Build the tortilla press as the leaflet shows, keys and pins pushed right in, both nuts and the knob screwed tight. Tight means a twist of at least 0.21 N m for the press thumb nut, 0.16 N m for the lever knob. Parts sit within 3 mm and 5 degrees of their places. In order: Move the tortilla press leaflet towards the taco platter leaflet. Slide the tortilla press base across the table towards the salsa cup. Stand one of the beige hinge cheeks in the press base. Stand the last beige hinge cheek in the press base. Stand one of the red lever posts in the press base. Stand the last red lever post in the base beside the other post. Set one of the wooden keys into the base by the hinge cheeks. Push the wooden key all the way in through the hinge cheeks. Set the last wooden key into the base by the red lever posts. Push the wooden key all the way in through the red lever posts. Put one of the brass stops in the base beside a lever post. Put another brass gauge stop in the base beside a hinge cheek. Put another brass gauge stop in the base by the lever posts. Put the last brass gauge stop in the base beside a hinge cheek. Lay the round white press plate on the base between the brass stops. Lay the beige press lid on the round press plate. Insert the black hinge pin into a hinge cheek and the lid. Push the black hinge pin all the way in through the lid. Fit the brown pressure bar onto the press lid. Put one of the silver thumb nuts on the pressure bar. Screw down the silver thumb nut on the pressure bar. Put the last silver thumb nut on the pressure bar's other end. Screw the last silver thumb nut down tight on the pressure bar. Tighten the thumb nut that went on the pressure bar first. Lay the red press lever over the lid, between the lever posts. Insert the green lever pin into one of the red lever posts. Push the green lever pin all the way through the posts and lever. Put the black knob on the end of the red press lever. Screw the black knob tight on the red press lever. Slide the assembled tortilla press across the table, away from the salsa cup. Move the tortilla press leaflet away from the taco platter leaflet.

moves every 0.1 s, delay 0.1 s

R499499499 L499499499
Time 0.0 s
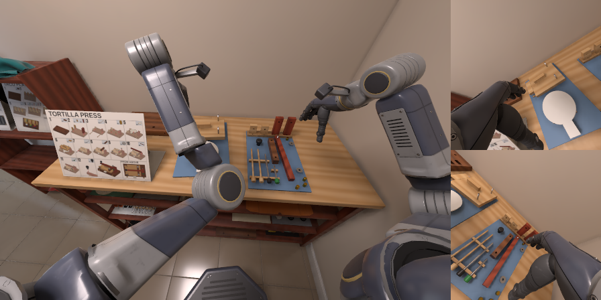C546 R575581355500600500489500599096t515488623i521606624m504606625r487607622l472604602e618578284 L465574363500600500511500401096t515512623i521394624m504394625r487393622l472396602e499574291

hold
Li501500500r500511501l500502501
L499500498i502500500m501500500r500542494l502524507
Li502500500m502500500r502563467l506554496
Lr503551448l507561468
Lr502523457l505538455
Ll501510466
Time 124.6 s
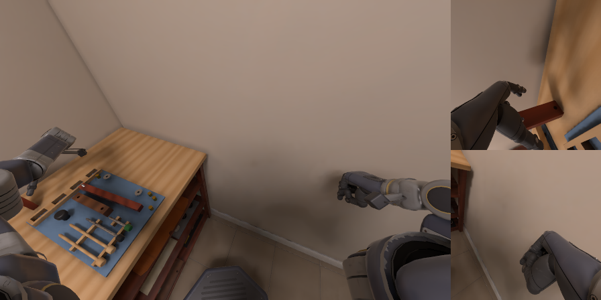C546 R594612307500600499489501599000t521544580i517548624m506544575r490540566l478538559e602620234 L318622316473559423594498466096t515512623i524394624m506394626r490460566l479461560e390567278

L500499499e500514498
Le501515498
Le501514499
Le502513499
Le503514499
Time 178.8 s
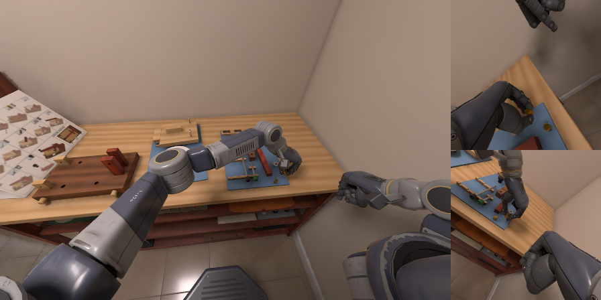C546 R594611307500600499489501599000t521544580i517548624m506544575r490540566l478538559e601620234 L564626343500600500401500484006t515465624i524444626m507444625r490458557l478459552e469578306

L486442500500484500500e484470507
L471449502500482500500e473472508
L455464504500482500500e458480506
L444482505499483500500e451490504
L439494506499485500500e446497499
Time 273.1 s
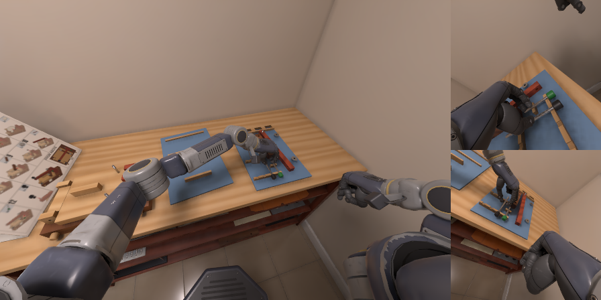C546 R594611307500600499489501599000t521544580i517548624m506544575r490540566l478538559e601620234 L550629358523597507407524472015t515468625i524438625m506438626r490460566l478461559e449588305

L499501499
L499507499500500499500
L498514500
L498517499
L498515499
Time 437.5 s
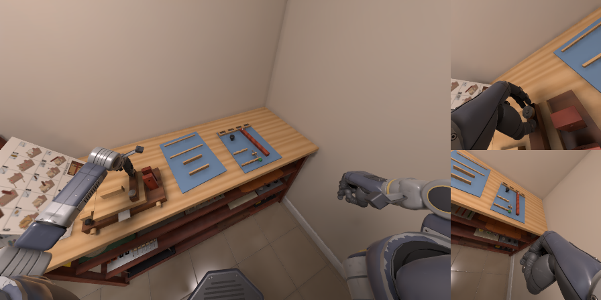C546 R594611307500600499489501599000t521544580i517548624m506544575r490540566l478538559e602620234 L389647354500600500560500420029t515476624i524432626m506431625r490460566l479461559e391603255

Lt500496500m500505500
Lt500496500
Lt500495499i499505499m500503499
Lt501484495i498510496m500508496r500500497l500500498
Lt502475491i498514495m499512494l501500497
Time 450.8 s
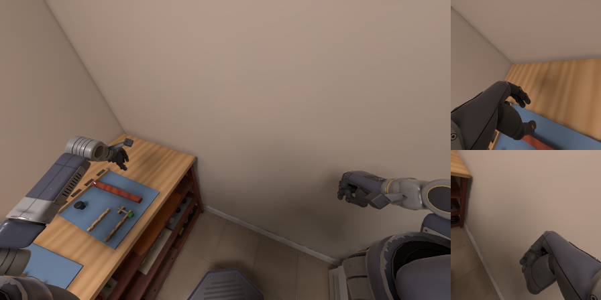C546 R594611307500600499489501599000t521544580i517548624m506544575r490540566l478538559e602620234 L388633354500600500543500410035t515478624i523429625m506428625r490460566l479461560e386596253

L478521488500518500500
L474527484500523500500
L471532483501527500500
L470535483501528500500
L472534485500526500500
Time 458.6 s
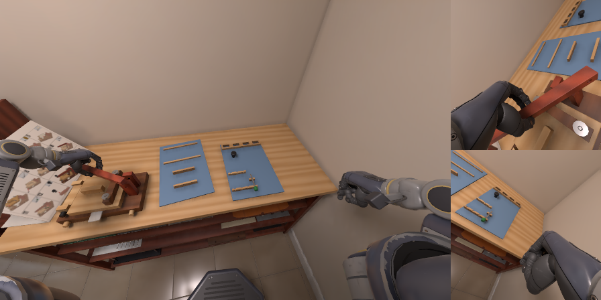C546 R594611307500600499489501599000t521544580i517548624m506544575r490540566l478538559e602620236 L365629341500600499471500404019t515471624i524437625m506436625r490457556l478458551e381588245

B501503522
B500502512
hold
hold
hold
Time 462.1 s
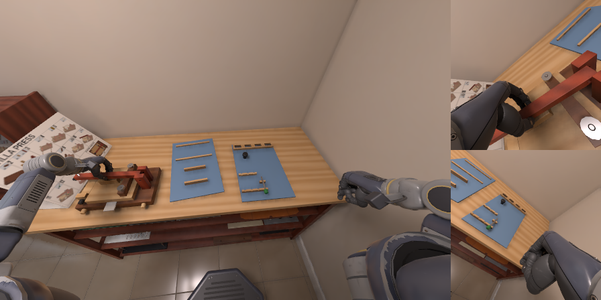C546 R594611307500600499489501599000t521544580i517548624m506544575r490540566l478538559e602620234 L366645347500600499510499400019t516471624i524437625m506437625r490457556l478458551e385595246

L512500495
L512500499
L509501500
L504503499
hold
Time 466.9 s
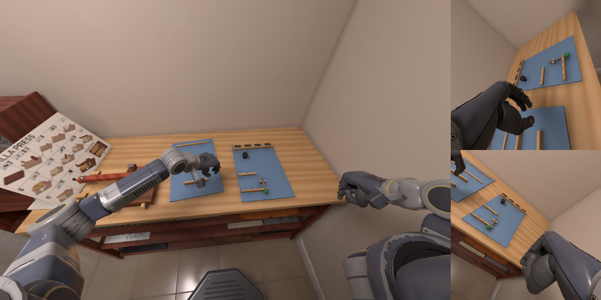C546 R594611307500600499489501599000t521544580i517548624m506544575r490540566l478538559e602620234 L490642350502599517422512438015t515469625i524438625m506438625r490460566l478461559e405601280

L558508499503514500500e537496528
L557510499503514500500e540497525
L557514500503514500500e543497522
L555518500503515500500
L553521500503515500500
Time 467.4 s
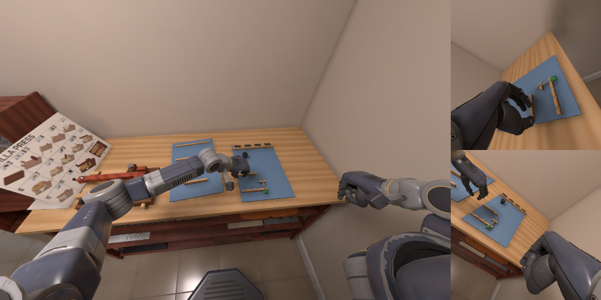C546 R594611307500600499489501599000t521544580i517548624m506544575r490540566l478538559e602620234 L525649351506598520407513465015t515469625i524438625m506438626r490460566l478461559e432599298

L549524500503513500500
L544524500503512500500
L533519500503509500500
L521512500502506499500
L509506500501503499500
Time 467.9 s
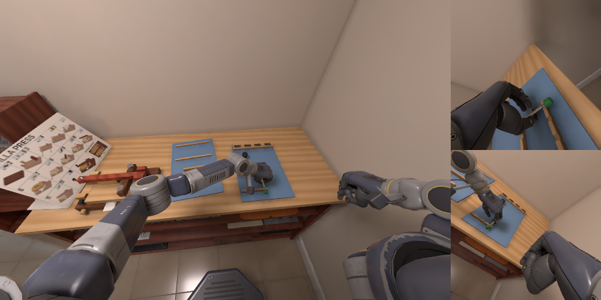C546 R594611307500600499489501599000t521544580i517548624m506544575r490540566l478538559e601620234 L549661352509597523402513487015t515469625i524438625m506438626r490460566l478461559e454600299

hold
hold
hold
hold
hold
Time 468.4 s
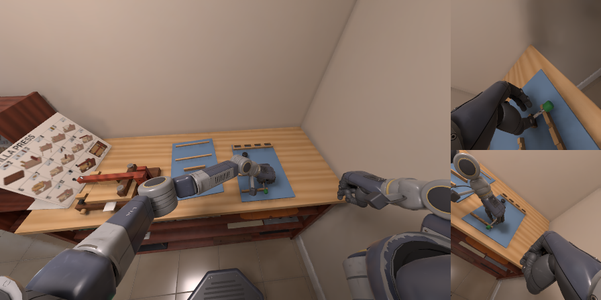C546 R594611307500600499489501599000t521544580i517548624m506544575r490540566l478538559e602620234 L551662353511597523402513488015t515469625i524438625m506438626r490460566l478461559e455601299

hold
L498499499
hold
hold
L499499499
hold
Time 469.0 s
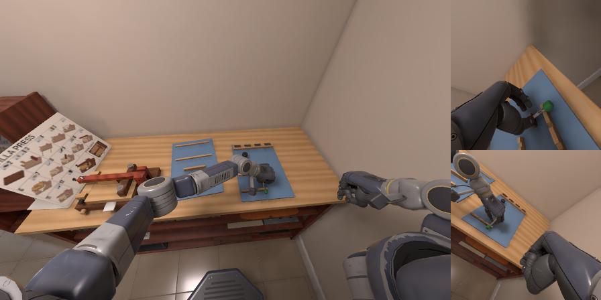C546 R594611307500600499489501599000t521544580i517548624m506544575r490540566l478538559e601620234 L550662353511597523402514488015t515469625i524438625m506438626r490460566l478461559e455601299

L500503499
L500510500
L500514499500501499500
L499515499e506504497
L499510499500500500500e505501498
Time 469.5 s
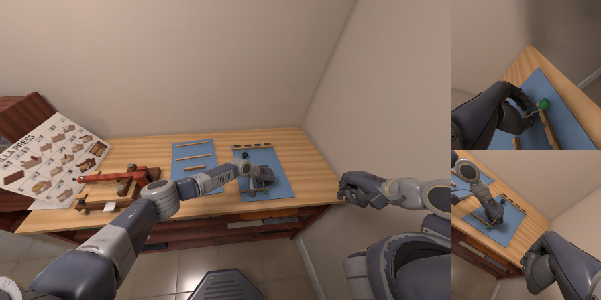C546 R594611307500600499489501599000t521544580i517548624m506544575r490540566l478538559e601620234 L551668353511597522402514489015t515469625i524438625m506438626r490460566l478461559e457603298

L499504499
hold
hold
Lt500494500i500505500m500505500
hold
Lt500494500i500505500m500506500
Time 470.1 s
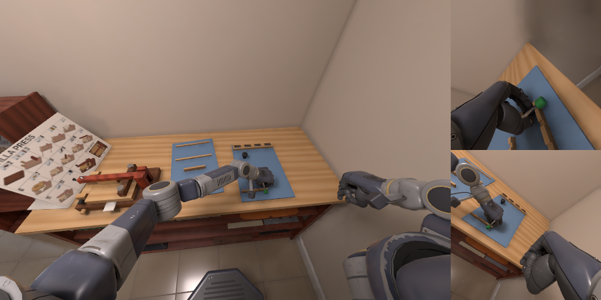C546 R594611307500600499489501599000t521544580i517548624m506544575r490540566l478538559e601620234 L551669353511597523402514489010t515466625i524440625m506440626r490460566l478461559e458603297

Lt500494500i500505500m500506500
Lt500499500i500505500m500501500
Lt500496498i500501499m500502498
Lt501490496i499503498m500504497r500500499l501500499
Lt502485495i498505498m500506497r500500497l501500497
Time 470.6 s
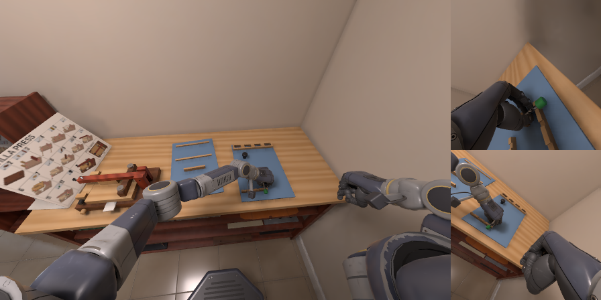C546 R594611307500600499489501599000t521544580i517548624m506544575r490540566l478538559e601620234 L551669353511597523402514489005t515464625i524444626m506444625r490460566l478461559e458603298

Li498506498
Lm499507497r500500497l501500497
Lr500500497l501500498
Ll500500498
Lm500506497r500500497l500500498
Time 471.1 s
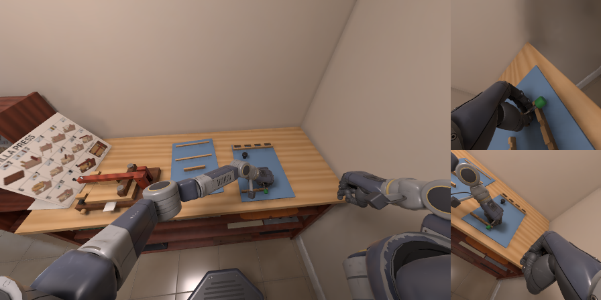C546 R594611307500600499489501599000t521544580i517548624m506544575r490540566l478538559e601620234 L551669353511597522402514489003t515462625i523444625m506444625r490460561l479461555e458603297

L499494499
L498486498r500499497l500499498
L493482496
L484483493
L474484487t501487495r499499499l500499499
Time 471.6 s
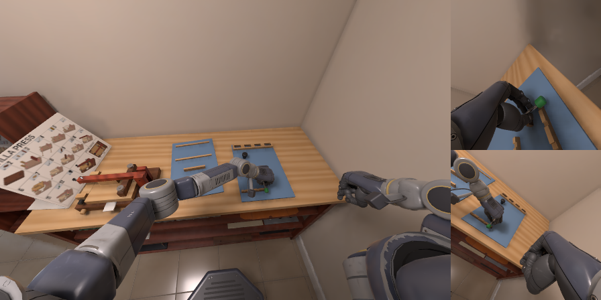C546 R594611307500600499489501599000t521544580i517548624m506544575r490540566l478538559e601620234 L549664352511597523402514489003t515462625i523444625m506444625r491459558l479460553e451602299

L465485482e457500498
L461485480e454500494
L459486479r500499499l500499499e455502489
L459486478e457503485
L459485478e459502483
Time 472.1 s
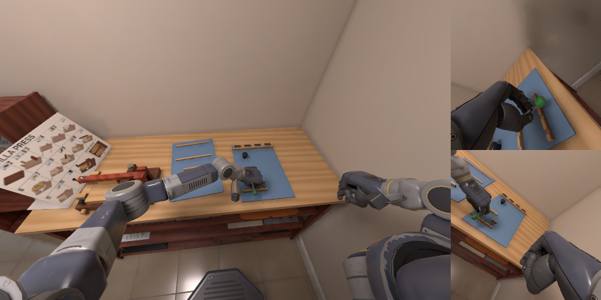C546 R594611307500600499489501599000t521544580i517548624m506544575r490540566l478538559e601620234 L530656342511597523402514488003t515462624i523444626m506444625r490458557l478458551e427603293

L459485480e460501481
L458487481e462499478
L456488482e463498475
L455488483e464497473
L455489485e466496471
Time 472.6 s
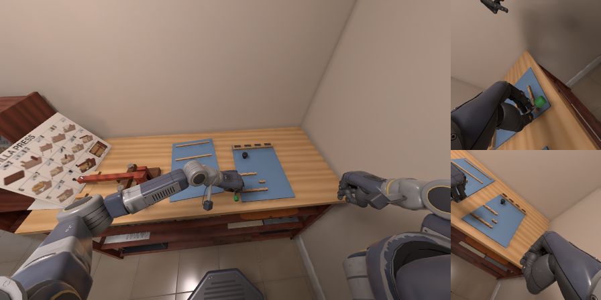C546 R594611307500600499489501599000t521544580i517548624m506544575r490540566l478538559e601620234 L510649332511597523402514488003t515462624i523444626m506444625r490458556l478458551e410603283

L455490487e469494470
L454492489e471494468
L453493490e474494466
L453493491e477493466
L453494491e480493466
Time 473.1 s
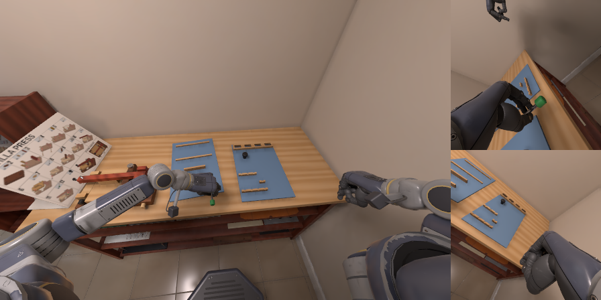C546 R594611307500600499489501599000t521544580i517548624m506544575r490540566l478538559e602620234 L483644325511597523402514488003t515462624i523444626m506444625r490458556l478458551e391600261

L452495493t500487496m500505498r500499499e484494466
L452495495e487494468
L452496497e490495471
L452498498e493496475
L452499500e495496479
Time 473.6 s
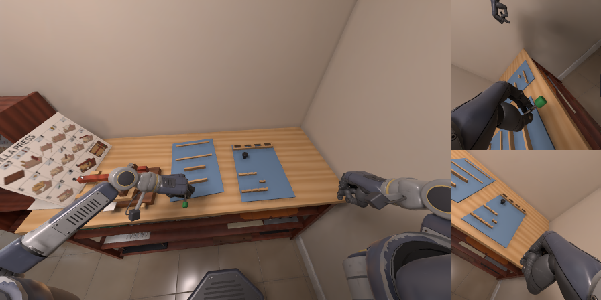C546 R594611307500600499489501599000t521544580i517548624m506544575r490540566l478538559e602620235 L457641322511597523402514489003t515462624i523444626m507444625r490457556l478458551e385598243

L453500502e496496484
L453501503e497496489
L453502505e497496494
L453503506e497495498
L454504506e498495501
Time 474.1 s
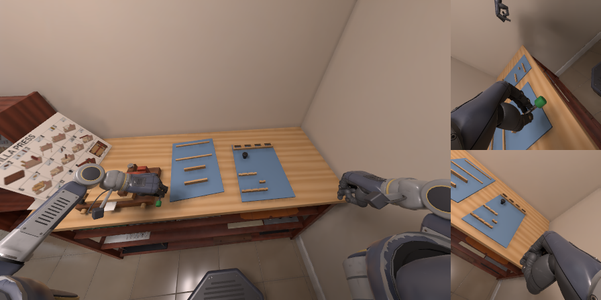C546 R594611307500600499489501599000t521544580i517548624m506544575r490540566l478538559e602620235 L431642323511597523402514489003t515462624i523444626m507444625r490457556l478458551e384595237

L456503506e498494504
L460503505e498495506
L468502504e498495506
L477501502
L487500501
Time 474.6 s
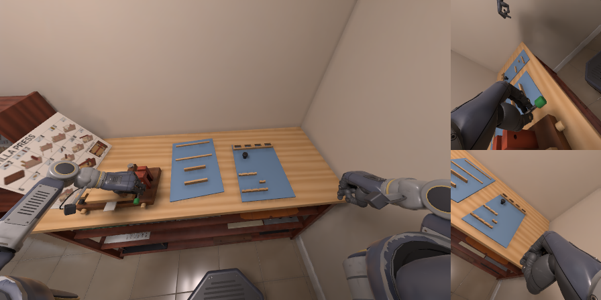C546 R594611307500600499489501599000t521544580i517548624m506544575r490540566l478538559e602620234 L410644326512597523402514489003t515462624i523444626m507444625r490457556l478458551e383593239

L495500500
hold
hold
hold
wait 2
L501500498500499500500
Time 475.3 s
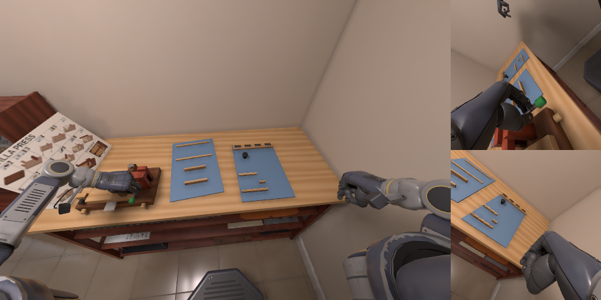C546 R594611307500600499489501599000t521544580i517548624m506544575r490540566l478538559e602620234 L407644326511597522402514489003t515462624i523444626m507444625r490457556l478458551e383593240

hold
L501499499
hold
hold
L500504502498503500500
L499509506497505500500
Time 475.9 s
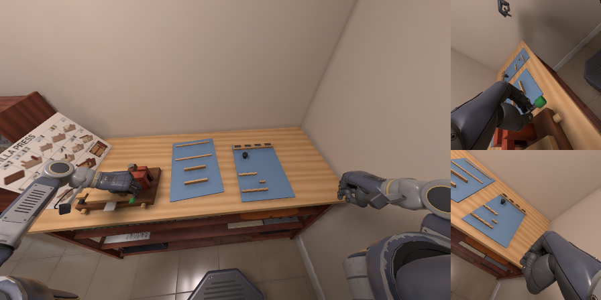C546 R594611307500600499489501599000t521544580i517548624m506544575r490540566l478538559e602620235 L407645326511597521402514489003t515462624i523444626m507444625r490457556l478458551e383593241

L499506509498504500500
L500501511
L500499510
L499499509
hold
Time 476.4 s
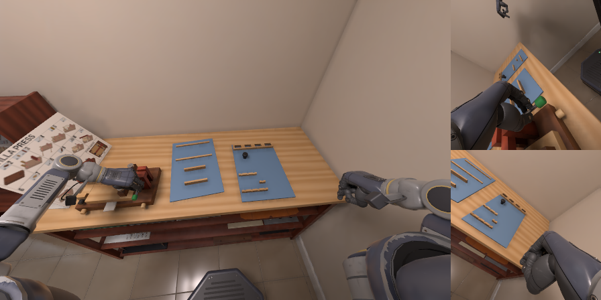C546 R594611307500600499489501599000t521544580i517548624m506544575r490540566l478538559e602620234 L406647332512597519401514493003t515462624i523444626m507444625r490457556l478458551e384593249

L500499501
hold
hold
L500499504
L500499509
L500500511e501495513
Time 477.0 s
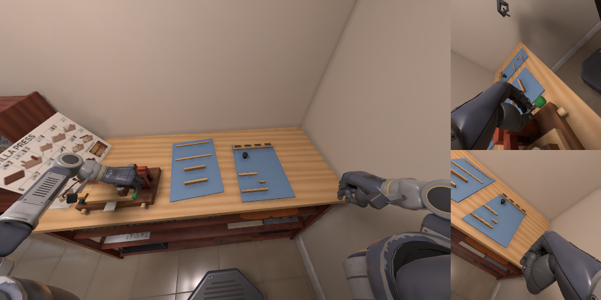C546 R594611307500600499489501599000t521544580i517548624m506544575r490540566l478538559e602620235 L406647334512597519401514493003t515462624i523444626m507444625r490457556l478458551e384592252

L499500509t501491497i500505498m499505498
Lt500497499i500502499m500502499
L500499500t500501500i500499500m500499500
L501499499t500502500i499498500m500498500
Lt500503500i500497500m500496500
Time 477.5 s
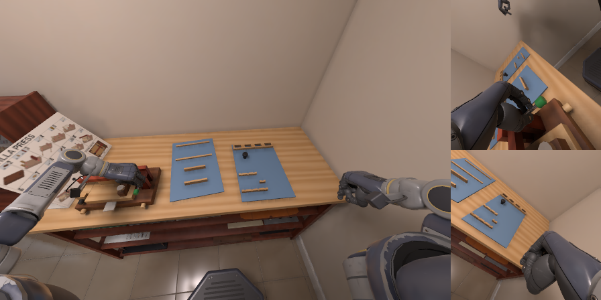C546 R594611307500600499489501599000t521544580i517548624m506544575r490540566l478538559e602620234 L406647337512597519401514493006t515464625i523442626m507443626r490457556l478458551e384591255

Lt500504500i500496500m500495500
Li500497500m500497500r500500501
Lr500501502l500500503
Lr500502506
hold
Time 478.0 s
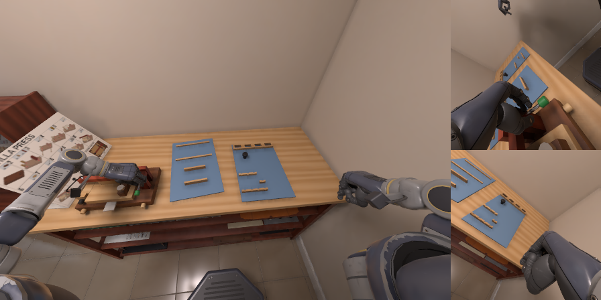C546 R594611307500600499489501599000t521544580i517548624m506544575r490540566l478538559e602620234 L406647337512597519401514493014t515468625i523439625m507438625r490458557l478458552e384591255

Ll500500502
Lr500500502l501502503
Li501500500r500500502
L500498499r500501503l500501502
L500489497r500500502l500500502
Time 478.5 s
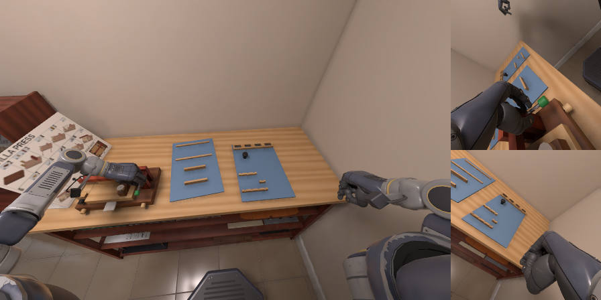C546 R594611307500600499489501599000t521544580i517548624m506544575r490540566l478538559e602620234 L406647337512597519401514493014t515468625i524439625m506438625r490459563l479460557e384591255

L499481492r500500502
L498486477500499500500r500500502
L498495462500497500500l500501501e493503461
L498502456500497499500e496505456
L498506460499498499500
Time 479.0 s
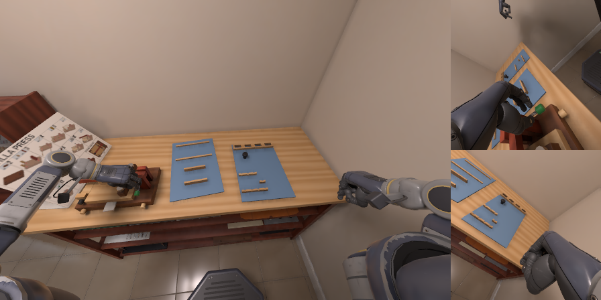C546 R594611307500600499489501599000t521544580i517548624m506544575r490540566l478538559e602620234 L405642325511597519401513490014t515468625i524439625m506438625r490460566l478460559e382591239

L498513480l501500501
L499518502
L498513519500500500500
L498504528
L498499527e500494529
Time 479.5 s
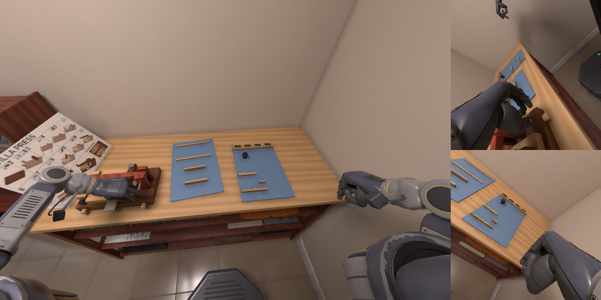C546 R594612307500600499489501599000t521544580i517548624m506544575r490540566l478538559e602620235 L404648324512597519402514488014t515468625i524439625m506438625r490460566l479461560e384594242

L498499522e500492524
L498499514e501496516
L499499508
L500499503
hold
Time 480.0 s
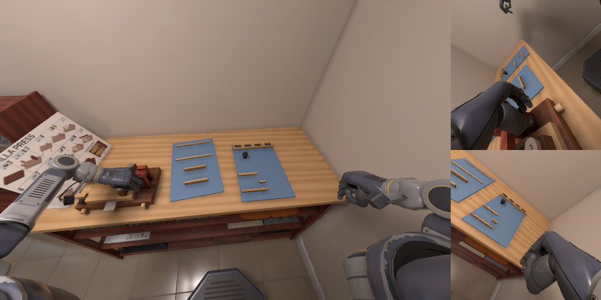C546 R594611307500600499489501599000t521544580i517548624m506544575r490540566l478538559e602620234 L403648333512597519402514488014t515468625i524439625m506438625r490460566l479461560e384592250

hold
L501491496
L501482493t500503500i500497500m500497500
L500473494t500512500i500488500m500488500
L501469496t500512500i500488500m500488500e494486496
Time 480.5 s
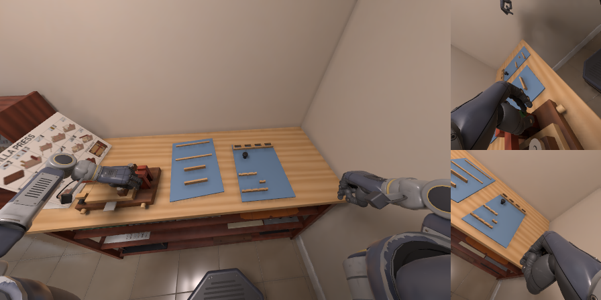C546 R594611307500600499489501599000t521544580i517548624m506544575r490540566l478538559e602619234 L403643331512597519402514488017t515469625i524437625m507437625r490460566l479461560e382590247

L501473497
L501480499
L500489500
hold
hold
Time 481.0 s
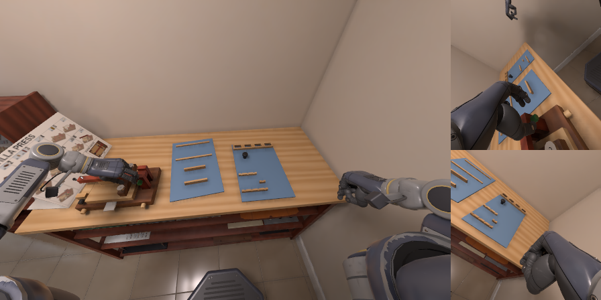C546 R594611307500600499489501599000t521544580i517548624m506544575r490540566l478538559e602620234 L403632331512597519402514488039t515480625i524426625m507426625r490460566l479461560e381586247

hold
B501499496
B505496484
B510493467
B514489451
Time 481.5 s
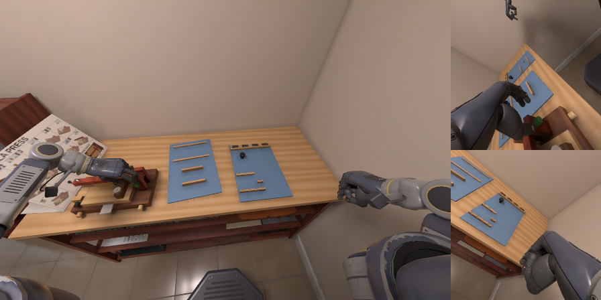C546 R594611308501600500489500599000t521544580i517548624m506544575r490540566l478538559e603620236 L403632332512597519402515488039t515480625i524426625m507426625r490460566l479461560e382586248

B516486441
B518484435
B518485435
B517486440
B514489450
